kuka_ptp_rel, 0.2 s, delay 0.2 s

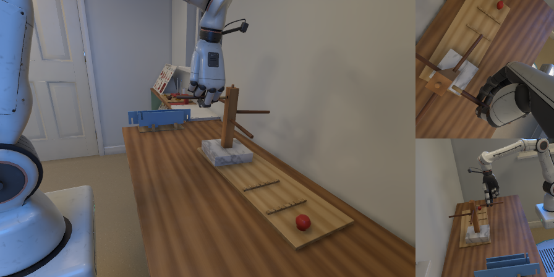R joints -17 8 88 -142 -99 -37, 565 228 258, 6 70 -71, -11 -70 -70, 9, tips 21 51 176, 34 80 178, 9 81 178, -14 61 79, -31 59 72. Torso joints 373. Base. Camera 230 -439 404, 44 81 -38, 89 -45 6

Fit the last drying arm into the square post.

PTP_REL {A1 -0.02, A2 -0.18, A3 -0.09, A4 -0.41, A5 0.12, A6 -0.01}
GRIP(0.0)
